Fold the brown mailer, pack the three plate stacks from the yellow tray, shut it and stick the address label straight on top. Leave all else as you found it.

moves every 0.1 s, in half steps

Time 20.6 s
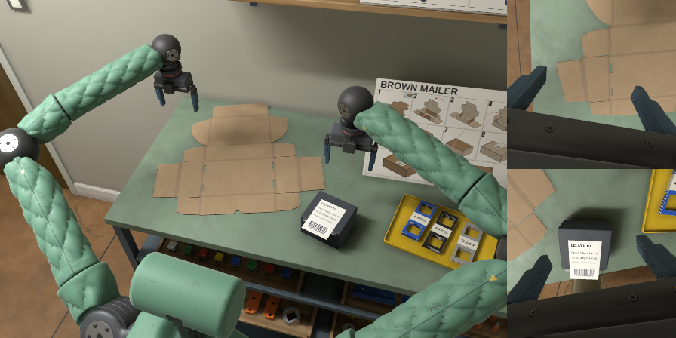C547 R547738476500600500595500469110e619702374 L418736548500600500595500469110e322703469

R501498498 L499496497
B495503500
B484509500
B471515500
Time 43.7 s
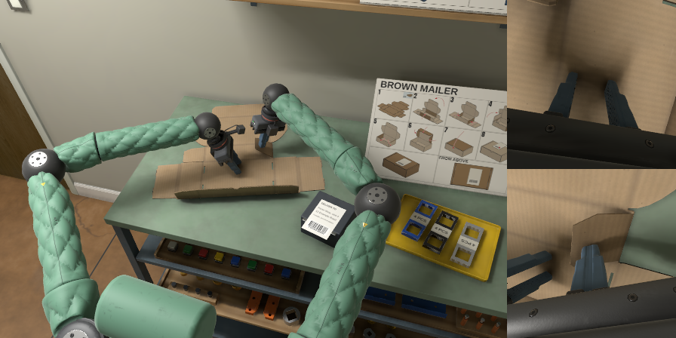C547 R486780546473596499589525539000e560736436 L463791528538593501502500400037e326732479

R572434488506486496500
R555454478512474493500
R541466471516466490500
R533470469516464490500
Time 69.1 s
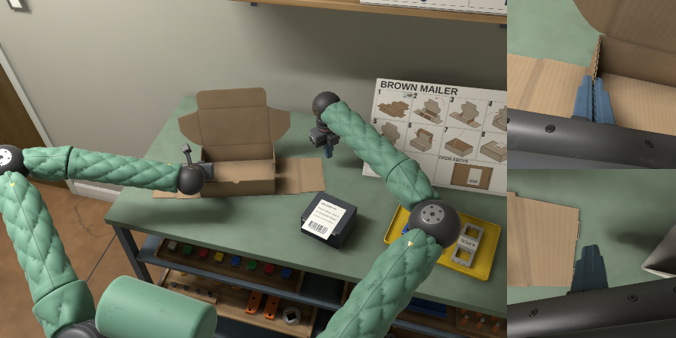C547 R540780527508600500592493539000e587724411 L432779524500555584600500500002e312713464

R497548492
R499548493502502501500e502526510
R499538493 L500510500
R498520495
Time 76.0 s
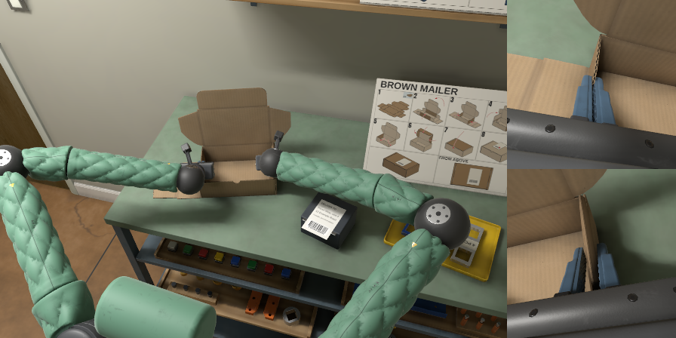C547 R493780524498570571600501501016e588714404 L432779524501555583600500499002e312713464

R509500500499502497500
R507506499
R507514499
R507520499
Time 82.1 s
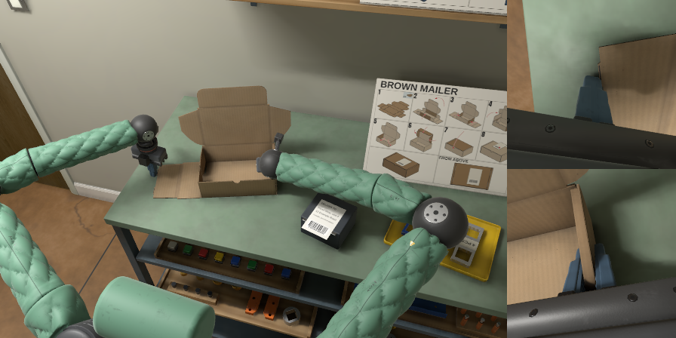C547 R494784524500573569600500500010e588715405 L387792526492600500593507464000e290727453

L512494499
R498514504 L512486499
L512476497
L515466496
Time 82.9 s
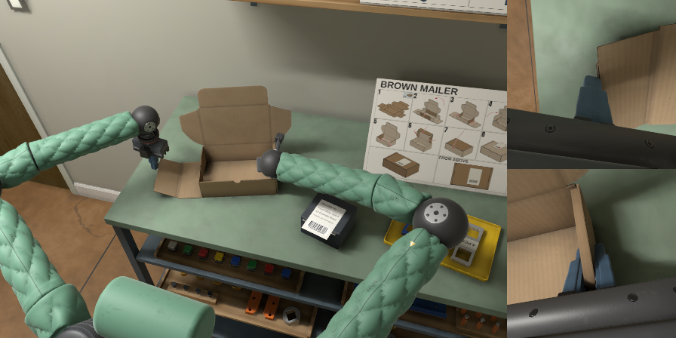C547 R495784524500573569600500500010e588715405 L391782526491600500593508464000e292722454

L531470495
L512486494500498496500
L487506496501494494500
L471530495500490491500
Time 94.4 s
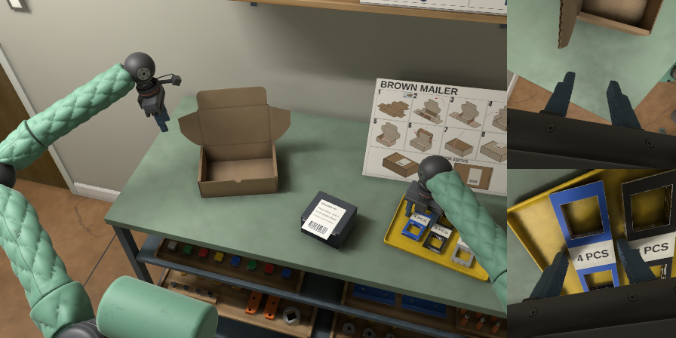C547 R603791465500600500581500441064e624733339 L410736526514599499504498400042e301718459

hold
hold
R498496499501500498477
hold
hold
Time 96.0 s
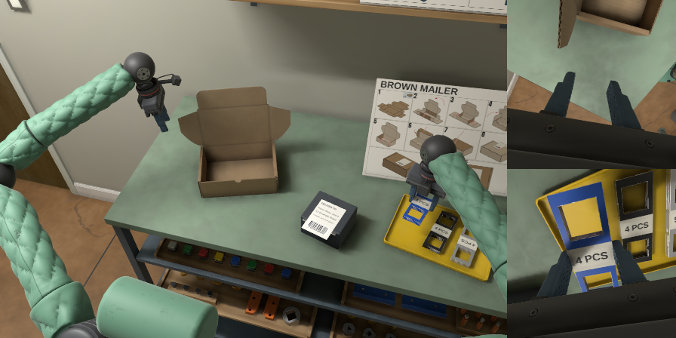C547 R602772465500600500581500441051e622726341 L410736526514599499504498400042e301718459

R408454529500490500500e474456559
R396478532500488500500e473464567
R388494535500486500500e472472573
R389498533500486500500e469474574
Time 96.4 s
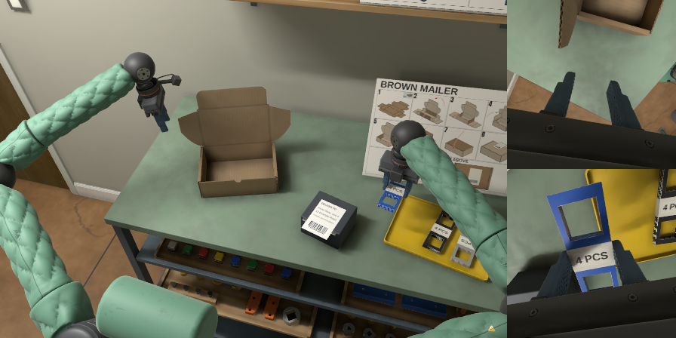C547 R580764473500600500586500449051e617718352 L410737527514599499504498400042e301718459

R389498533500486500500e466474577
R386496534500486500500e464478580
R388496535502486501500e461478581
R391496534501486503500e458478579
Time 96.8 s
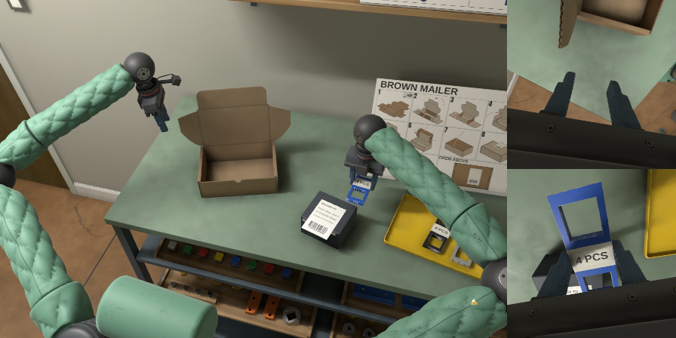C547 R557764481501600500590499457051e610712365 L410736527514599499504498400042e301718459

R391496534501486503500e452478581
R391496532500486500500e449482584
R391496532500488500500e446482585
R389496533500486500500e443486586
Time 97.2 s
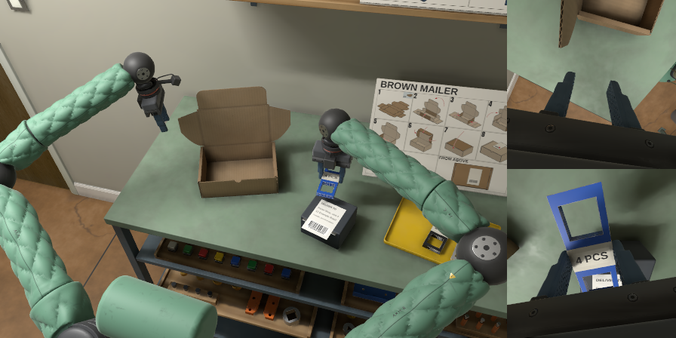C547 R534764488500600499594500466051e601707380 L410736527514599499504498400042e301718459

R391496534502486501500e440488584
R393498533502486501500e436490583
R391496534502486501500e431492584
R393496533500486500500e430496582
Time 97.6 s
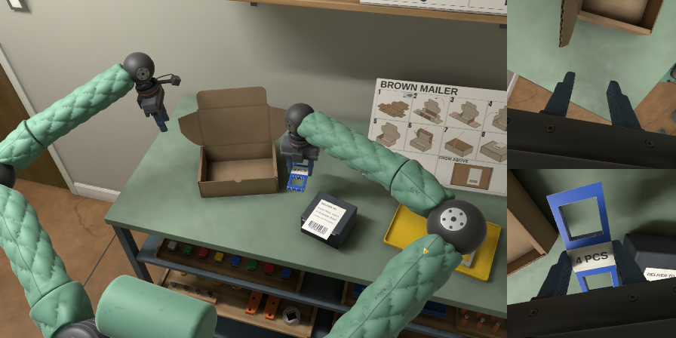C547 R512764496500600500597500476051e588703395 L409737527514599499504498400042e301718459

R391498532500486500500e425498582
R391496532500488500500e422500580
R391496534502488501500e419500577
R393496533502486501500e418506574
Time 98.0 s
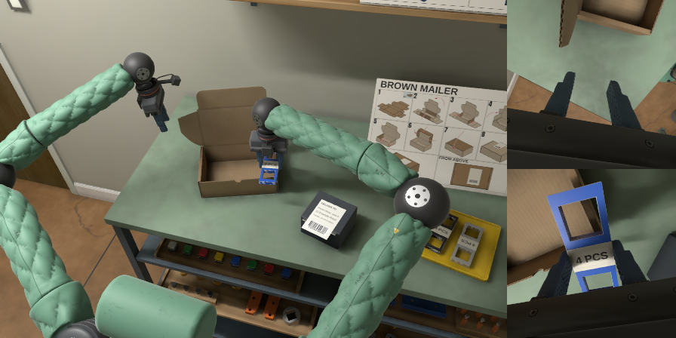C547 R489764504501600499599499485051e573701410 L409737527514599499504498400042e301718459

R391496532501486503500e414508574
R393496533499486502500e411512571
R392496535502486501500e406512571
R393500533502486501500e406518566
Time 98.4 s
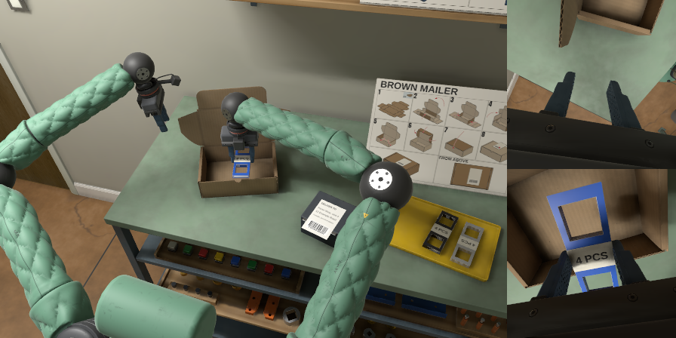C547 R469764511500600499600500494051e556701423 L410737527514599499504498400042e301718459

R399512530502488501500e410524563
R415530524500490500500e420532557
R445556514e447540546
R476576504e476548535
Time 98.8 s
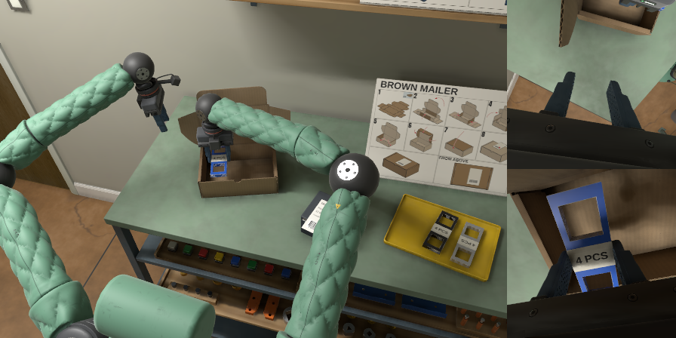C547 R448771518500600499600500503051e542705432 L409737527514599499504498400042e302717459

R494582499e492550530
R494576499e489546528
R488564501e483542527
R486546502e480536524
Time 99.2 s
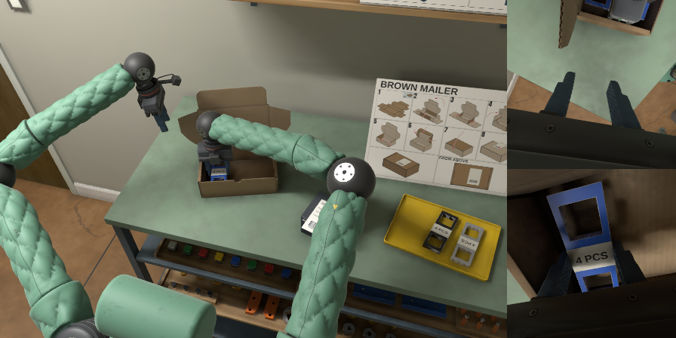C547 R447786518500600499600500502051e541712436 L410736527514599499504498400042e302717459

R490524502
hold
hold
hold
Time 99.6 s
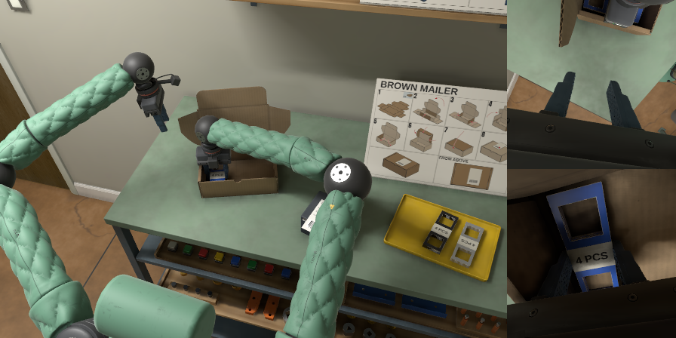C547 R445791519500600500600500503051e540713437 L409736527514599499504498400042e302717459

hold
hold
R502496496
R504496495
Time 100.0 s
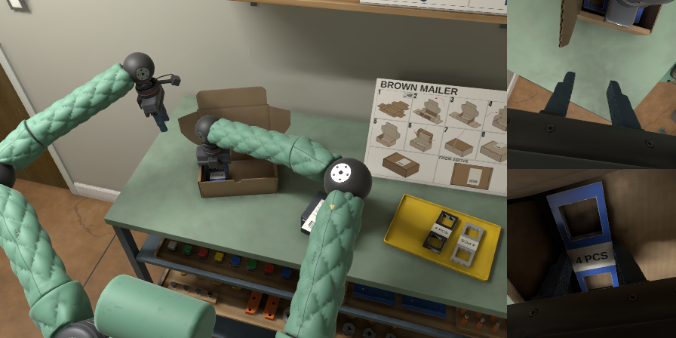C547 R445791519500600499600500502051e540713437 L409737527514599499504498400042e302717459

hold
hold
hold
hold
R501496498500498500510
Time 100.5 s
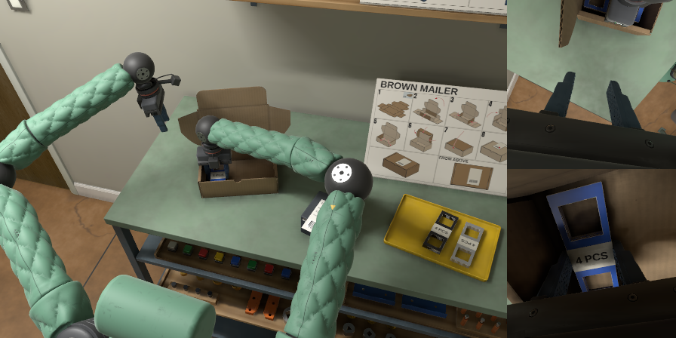C547 R446791519500600499600500502051e541713437 L410737527514599499504498400042e302717459

R501496498500498500508
hold
hold
R502482496
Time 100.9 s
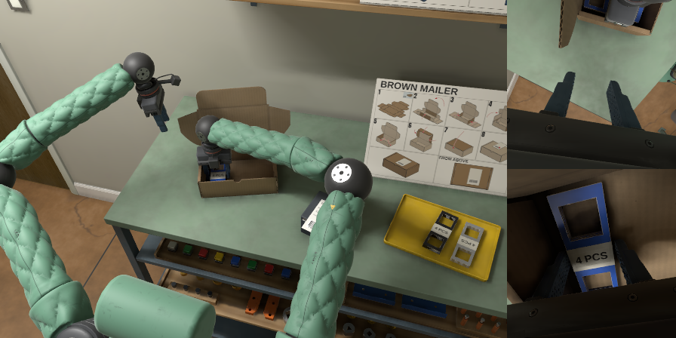C547 R445791519500600499600500503059e541714437 L410737527514599499504498400042e302717459

R504456495
R510426494e497480492
R516402494e498468486
R530396488500502500500e508466479
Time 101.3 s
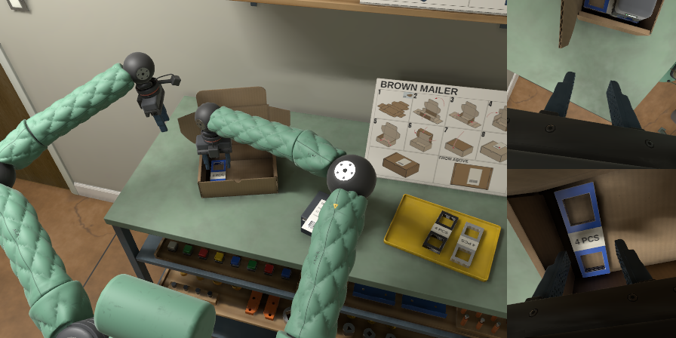C547 R447778518500600500600500503059e542708434 L410736527514599499504498400042e302717459

R550406479500506500500e526474473
R574434471500508500500e549484468
R597466464500510500500e569494462
R605490461500512500500e577502459
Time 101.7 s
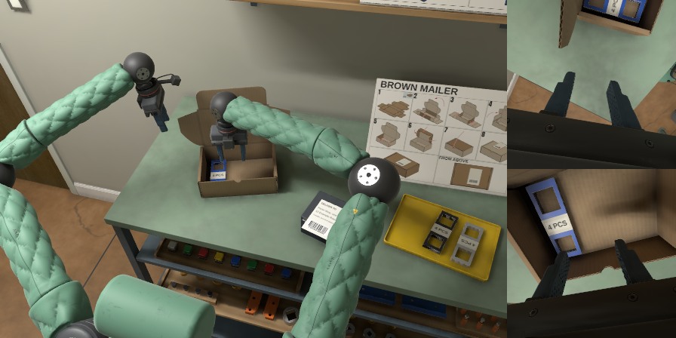C547 R464764512500600500600500497059e553701425 L410736527514599499504498400042e302717459

R607498458500512500500e576508457
R605498457500512500500e575510454
R605496457500512500500e572510450
R608496459500512500500e573510449
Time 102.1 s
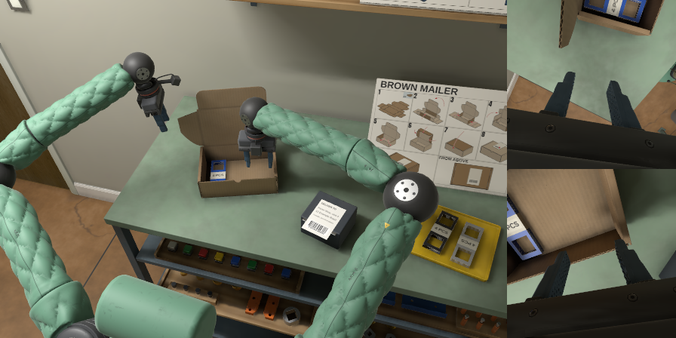C547 R483764505500600500599500489059e570701412 L410736527514599499504498400042e301718459

R609498457498512499500e570514447
R607498458498514499503e567518448
R607498458500514500500e564518444
R608496459500512500500e563518442
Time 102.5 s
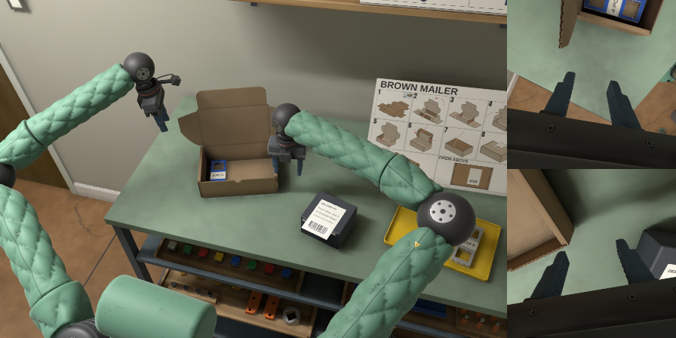C547 R508764495500600500598500479062e586703398 L410737527514599499504498400042e301718459

R607496456500512500500e560520440
R607496456498512499500e557524441
R607496456498512499500e553524441
R608496459500512500500e552526438
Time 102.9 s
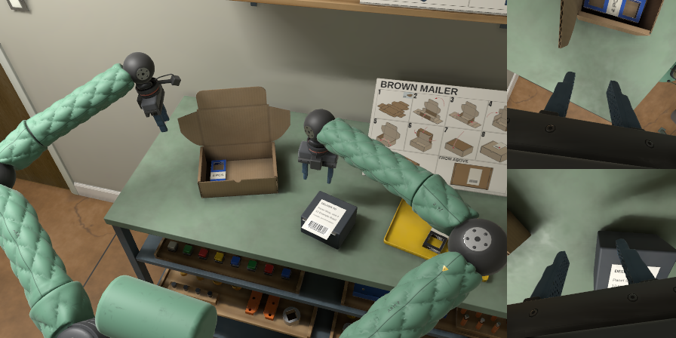C547 R530764486500600500596500471062e599706383 L410736527514599499504498400042e301718459

R607498458500512500500e547526438
R609498457500514500500e545528439
R607496458501514498500e539526441
R607496458501512498500e539530441
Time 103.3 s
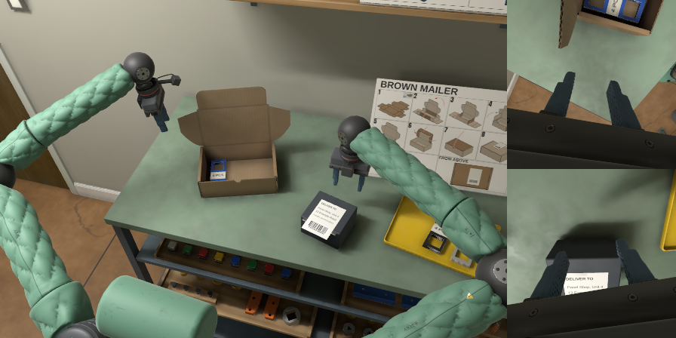C547 R552764478500600500592500462062e609711367 L410736527514599499504498400042e301718459

R609498457498512499500e537532442
R608498459498512499503e531530444
R607498458500512500500e529532445
R607496458500512500500e526532446
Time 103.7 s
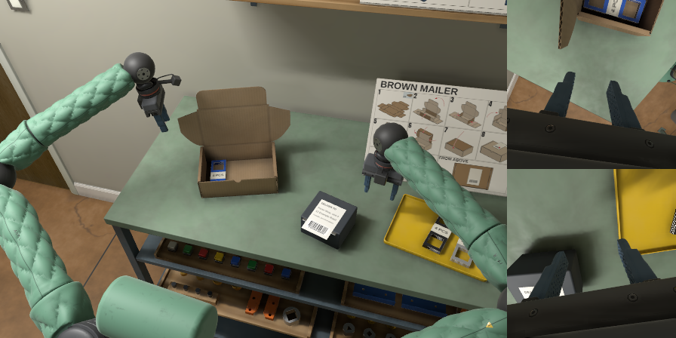C547 R574764469499600500589501454065e616717352 L410736527514599499504498400042e301718459

R607496456500514500500e524532449
R607496458501514498500e521530452
R607496458501512498500e519530456
R605498457498512499500e515530463
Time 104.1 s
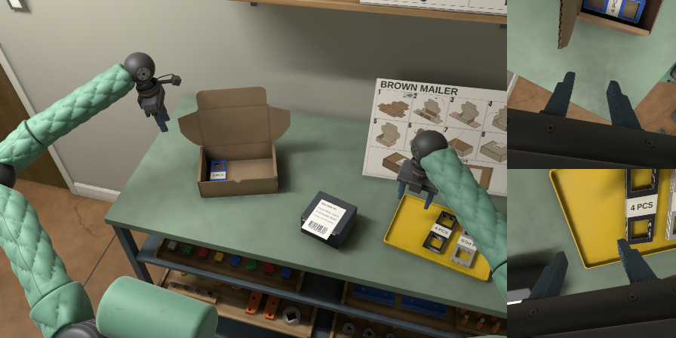C547 R596764461500600500584501446065e621724339 L410736526514599499504498400042e301718459

R605498457498512499500e514528462
R596498462501512498500e510524469
R579494469501510498500e508518479
R550494479e503508493
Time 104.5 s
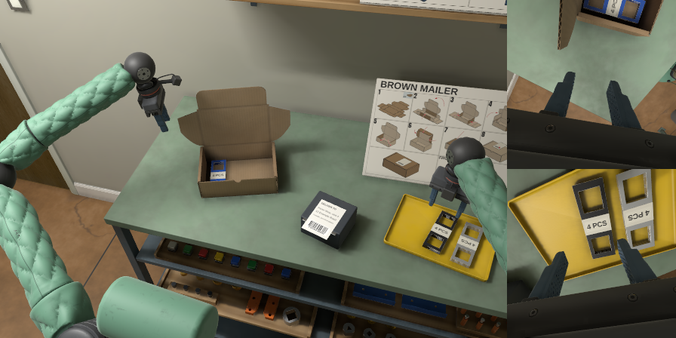C547 R613764454500600500580500440065e624730329 L410736526514599499504498400042e301718459

R520496490
R502496496500502500500
hold
hold
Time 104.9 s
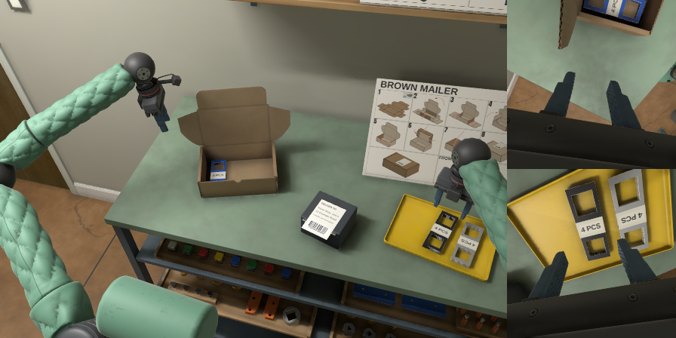C547 R616764453499600500579500439065e624731328 L410736527514599499504498400042e301718459

R496524498501498498500
R496552500
R496580500500498500500
R496592500500496500500e505522509
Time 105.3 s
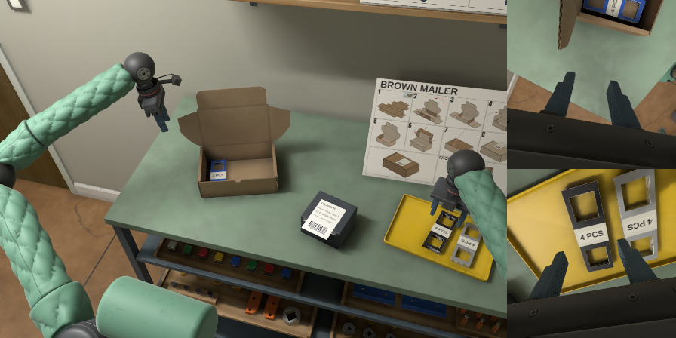C547 R616777453500600500580500440065e626735327 L410736526514599499504498400042e301718459

R496582498
R496560498
R496542498
R496528498
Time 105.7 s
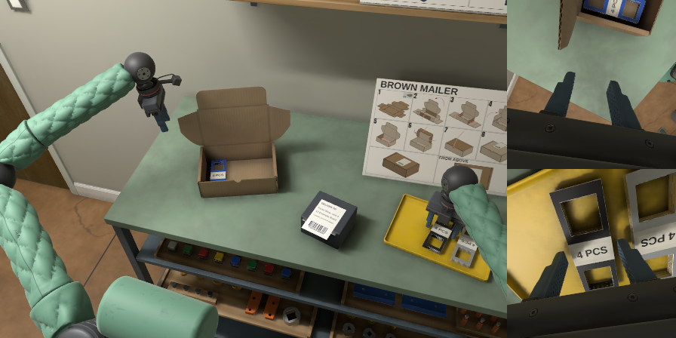C547 R616789453500600500581500441065e626739326 L410736526514599499504498400042e301718459

R498516499
hold
hold
R496494498500500500477
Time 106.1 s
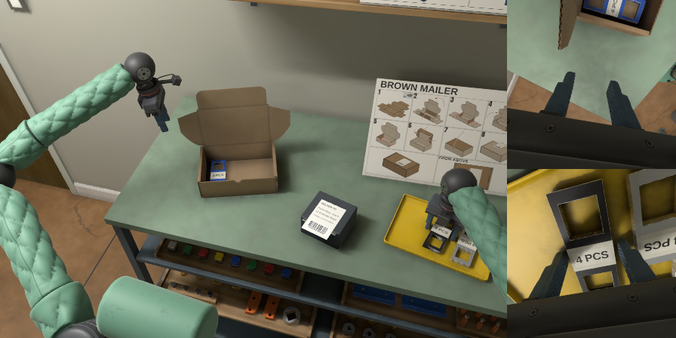C547 R616791453500600500581500441065e627740326 L410736526514599499504498400042e301718459

hold
hold
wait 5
R496496500
hold
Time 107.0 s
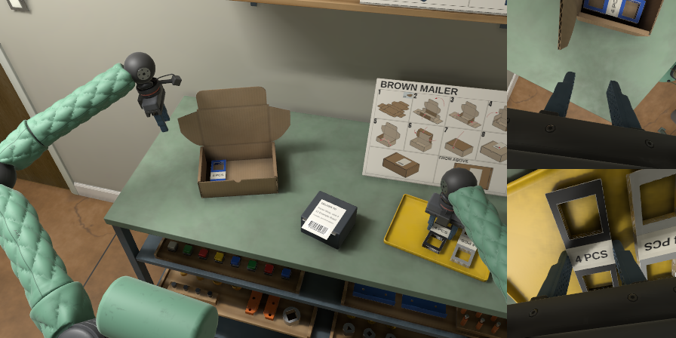C547 R616791453500600500581500441051e627739327 L410736526514599499504498400042e301718459

hold
R496496498
hold
R496492498
R496468498
R496440498e494476513
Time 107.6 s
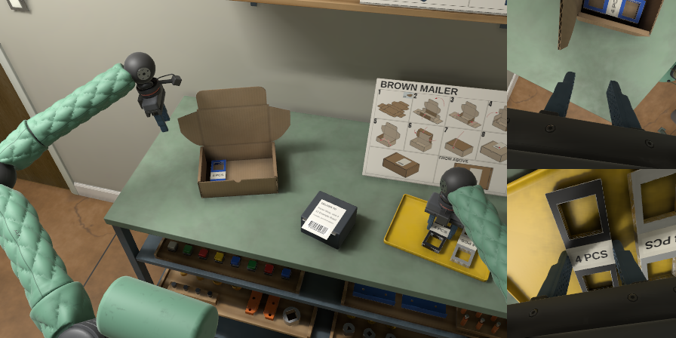C547 R616789453500600500581500441051e627739327 L410736526514599499504498400042e301718459

R496408498e491464520
R488394501e489460523
R465400512501496498500e486456538
R440418524499492497500e483452550
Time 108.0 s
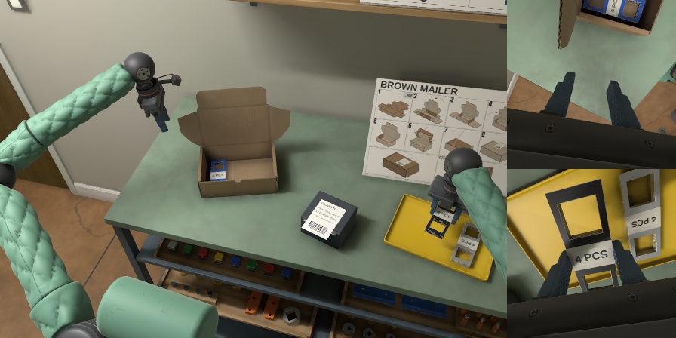C547 R613770454500600500581500442051e625732329 L410736526514599499504498400042e301718459

R415450535498488499500e481456562
R399478540500488500500e482464567
R396494541500488500500e481468568
R395496543500486500500e476466573
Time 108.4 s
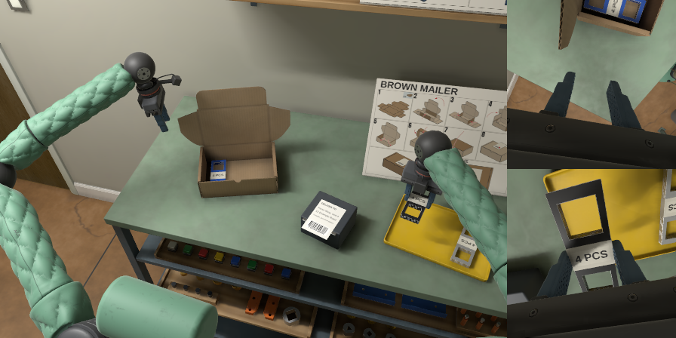C547 R594764463501600500586499449051e621724340 L410736527514599499504498400042e301718459

R395496543502486501500e475470577
R393496542502486501500e471470579
R393496542499486502500e467470582
R395498543499486502500e464472585
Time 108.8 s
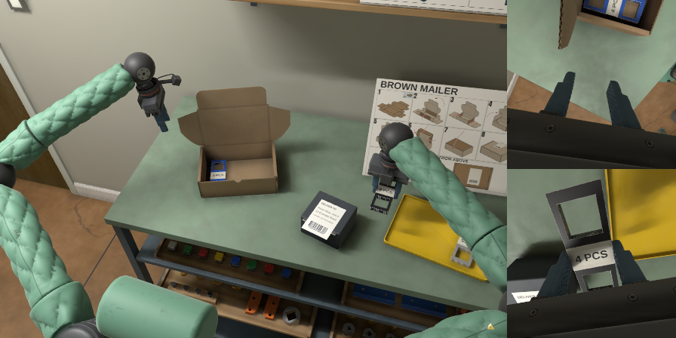C547 R573764472501600500591499458051e616717353 L410736526514599499504498400042e301718459

R393498542500486500500e461474586
R395496543502488501500e459476587
R396496541502488501500e457478586
R395496543500486500500e451480588
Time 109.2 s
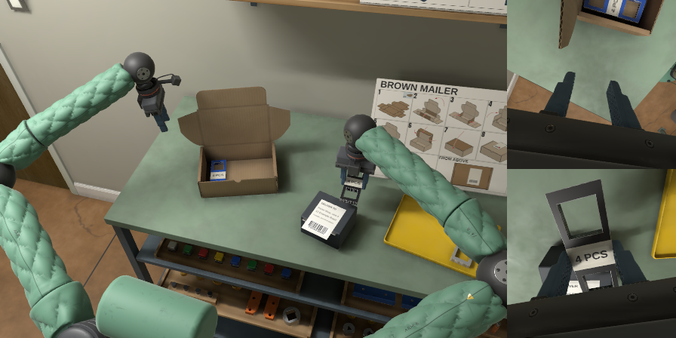C547 R551765482501600500594499466051e608711369 L410736527514599499504498400042e301718459

R396496541500486500500e446482590
R395498543500486500500e444484589
R398496542502486501500e443486586
R398498542502486501500e439490586
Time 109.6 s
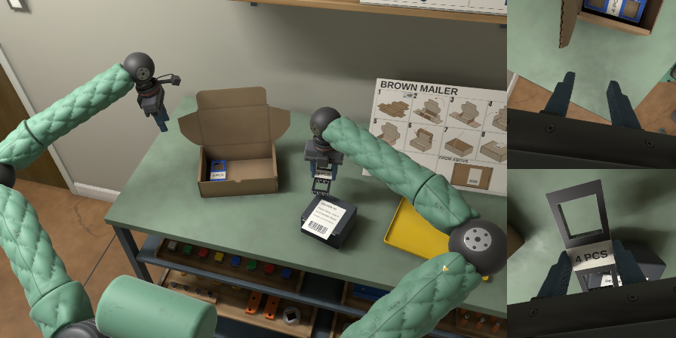C547 R529765491501600500597499476051e598707385 L410736527514599499504498400042e301718459

R396496541502486501500e434492586
R398496542500488500500e433496585
R399496540500488500500e429498584 L502496496
R396498541499486502500e425502584
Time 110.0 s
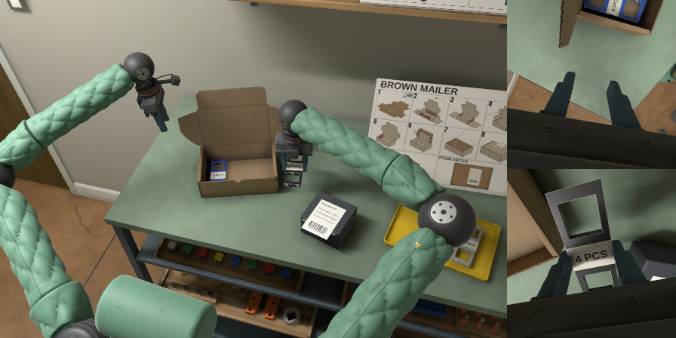C547 R510765500501600499599499484051e585704400 L409736527514599499504498400042e301718459

R398496542501486503500e425504577
R401498541502486501500e421506577
R398498542502486501500e415506577
R396498541500486500500e410510577
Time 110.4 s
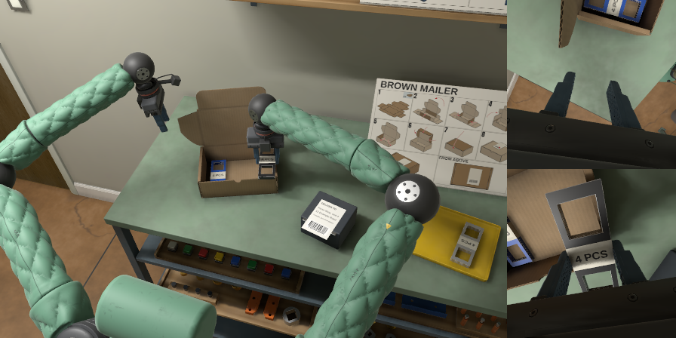C547 R486765510500600499600499496051e569703414 L410737527514599499504498400042e301718459

R399500540500488500500e410514572
R405512537502488501500e414520568
R430540526502492501500
R458566513502496501500
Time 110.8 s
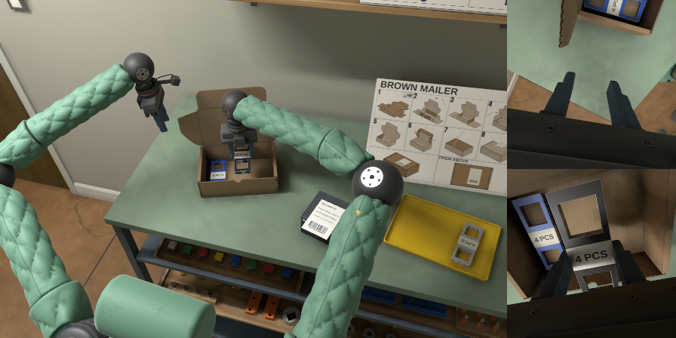C547 R467769518501600499600499504051e554705426 L409737527514599499504498400042e302717459

R483582503502498501500
R491582496e490546531
R493570497e488538525
R490554497e483534525
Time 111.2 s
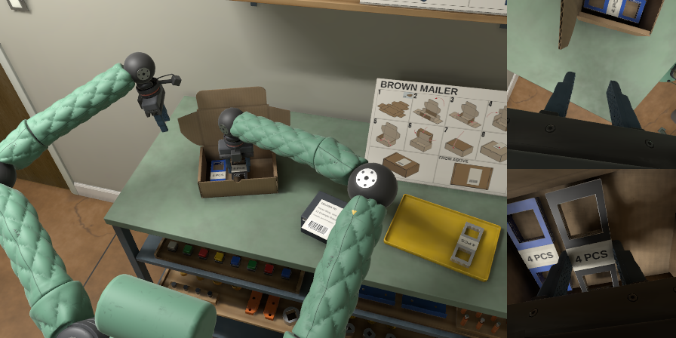C547 R464786519500600500600500505051e553712431 L410737527514599499504498400042e302717459

R482534500e479530525
R477520502e472524526
R483506503
hold
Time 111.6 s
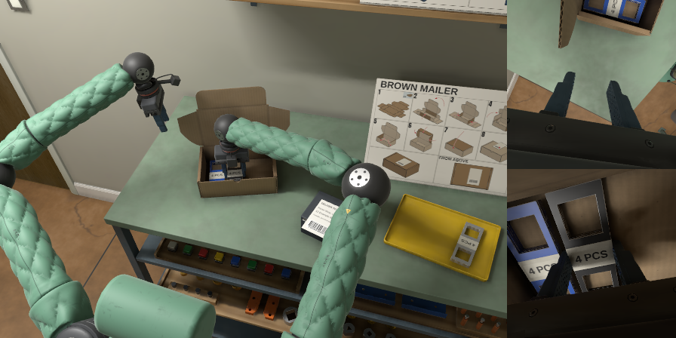C547 R460791520500600500600500505051e550714433 L409737527514599499504498400042e301717459

hold
hold
R501496498500500500500
hold
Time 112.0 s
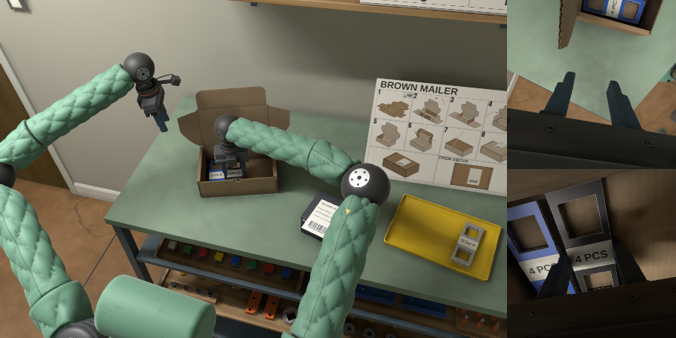C547 R460791520500600500600500505051e550715433 L410737527514599499504498400042e302717459

hold
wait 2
R502498496500500500510
R502498496500500500508
hold
